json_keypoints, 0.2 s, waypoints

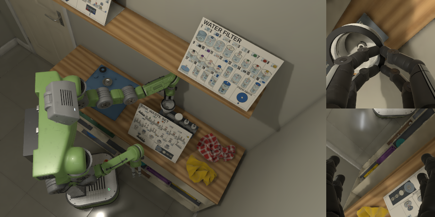R 363 -141 200, 0 0 -100, 0 100 0, 126, tips 18 -74 147, 18 74 147, -18 74 147, -18 -74 147. L 677 316 194, 0 0 -100, 3 100 0, 0, tips 19 5 146, 18 -8 147, -18 -9 147, -18 7 147. Base. Camera 274 -549 1775, 19 43 -88, 97 -20 12
{"right": {"points": [362.1, -140.5, 320.2, 362.7, -213.6, 200.2, 362.7, -67.5, 200.1], "thumb": [18.4, -73.8, 146.7], "index": [18.4, 73.7, 146.7], "middle": [-18.4, 73.7, 146.7], "ring": [-18.4, -73.7, 146.7]}, "left": {"points": [677.1, 315.2, 314.3, 677.2, 325.7, 194.4, 676.5, 305.7, 194.3], "thumb": [18.9, 5.1, 146.4], "index": [18.4, -8.4, 146.8], "middle": [-18.4, -9.5, 146.8], "ring": [-18.4, 7.2, 147.4]}, "base": [0.0, 0.0, 0.000]}

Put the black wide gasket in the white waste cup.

{"right": {"points": [362.0, -140.5, 320.2, 362.6, -213.7, 200.3, 362.7, -67.6, 200.1], "index": [18.4, 73.6, 146.7], "middle": [-18.4, 73.6, 146.7]}, "left": {"points": [676.7, 315.6, 309.2, 676.8, 326.1, 189.2, 676.2, 306.1, 189.2], "thumb": [18.8, -1.6, 143.1], "index": [18.4, 2.4, 141.9], "middle": [-18.4, 0.9, 142.1], "ring": [-18.4, -5.4, 141.6]}, "base": [-0.1, 0.1, 0.000]}
